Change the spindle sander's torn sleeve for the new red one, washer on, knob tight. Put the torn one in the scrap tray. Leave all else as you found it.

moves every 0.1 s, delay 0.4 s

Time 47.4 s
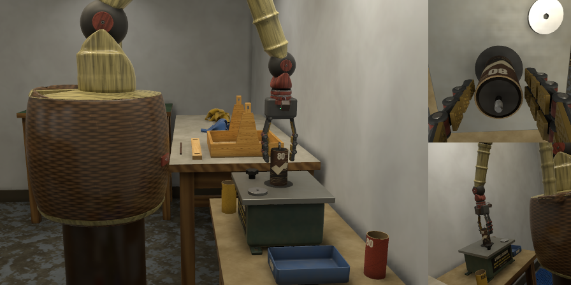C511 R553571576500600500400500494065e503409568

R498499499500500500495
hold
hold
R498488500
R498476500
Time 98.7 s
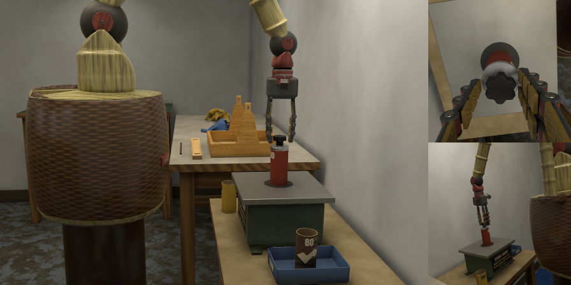C511 R553556576500600500400500493051e494400567

R499498499501488500500
R498498499501510500500
R498498499500526500500
R499498500499541500500
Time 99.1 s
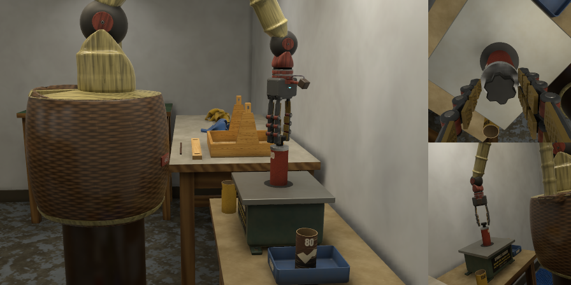C511 R553556577500600500435500424050e494400567

R499498500499552500500
R499498500500558500492
R499498500500559500500
R500498500499559500500
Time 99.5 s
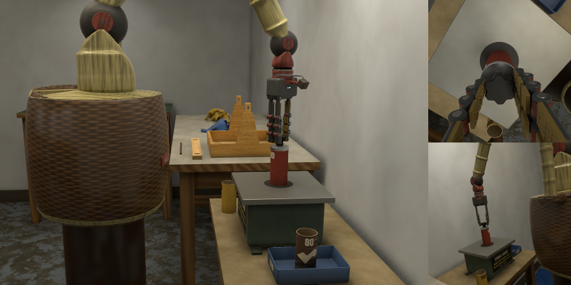C511 R553556576500600500421500438038e494400567

R500498500499559500500
R500498500499559500500
R500498499500559499500
R500498499500559499500
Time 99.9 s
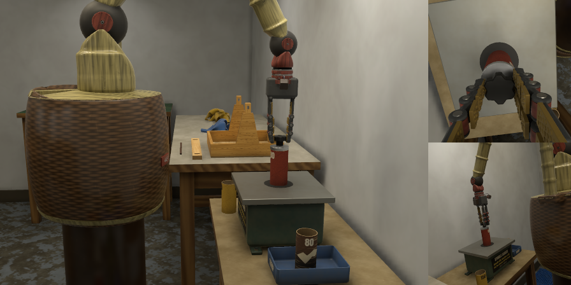C511 R553556576500600500401500514038e494400567

R500498499499559500500
R500499499499559500500
R500499499499559500500
R500499499499559500500
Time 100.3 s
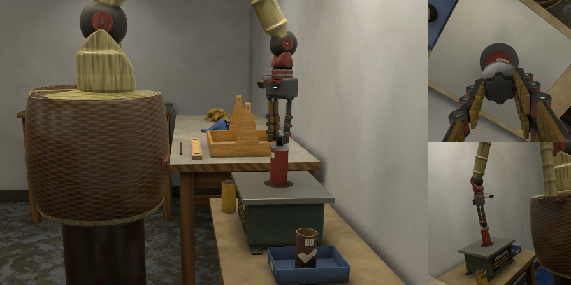C511 R553556577500600500444500583037e494400567

R500499499499559500500
R500499499498559500500
R500499499498559501500
R500499498499559501500
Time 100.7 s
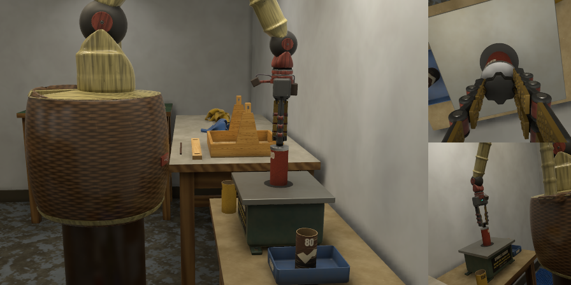C511 R553556577500600501524499597037e494400566

R500499498499559501500
R500499498499559501500
R500499498499559501500
R500499498499559501500
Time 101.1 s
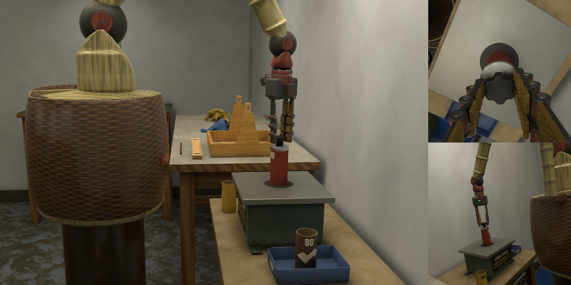C511 R553556577500600501588499547037e494400567

R499499498500559501500
R499499498500559501500
R499499498500555501500
R499499498500536501500
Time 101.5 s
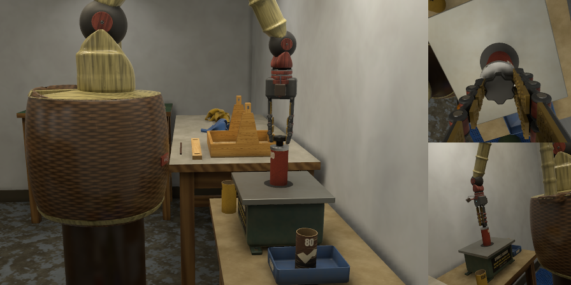C511 R553556577501600500594499466037e494400567

R499499499500515501500
hold
hold
R499498499500500500513
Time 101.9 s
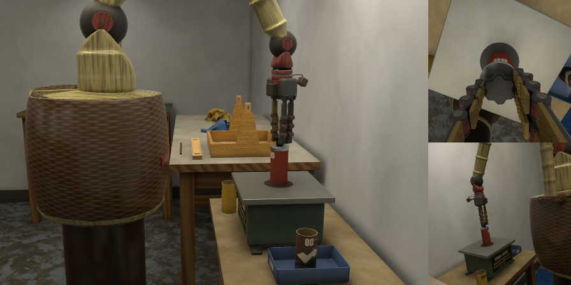C511 R553556577501600500543500410037e494400567

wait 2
R499498499500497500500
R499498499500487500500
R498499499500475501500
R498499499501460501500
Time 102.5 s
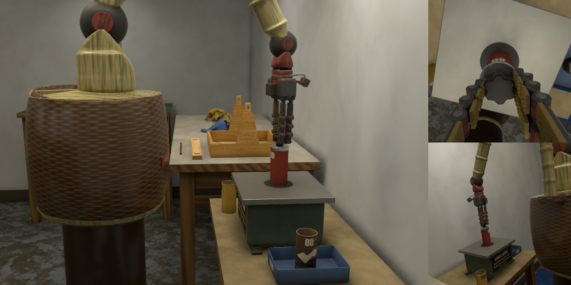C511 R553556577500600500537500407037e494400567

R499498499501448500500
R499498499501443499500
R498498499500442500500
R498498499500441500500
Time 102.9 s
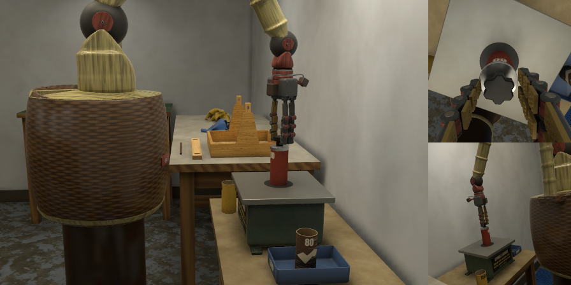C511 R553556577500600500553500415051e494400567

R499498499501441500500
R499498499501441500500
R499499499500441500500
R499498499500441500500
